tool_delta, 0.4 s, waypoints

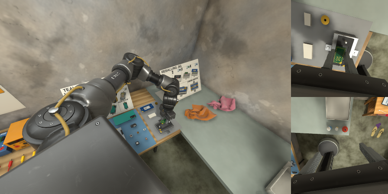R 563 265 -74, 0 100 0, 70 0 -72, 110. L 138 652 444, 0 100 1, 46 0 -89, 27. Base. Head 46 44. Camera 712, 0 70 72, 100 0 0

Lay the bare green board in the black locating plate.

R500500500 L495510516500500499493 B500500500
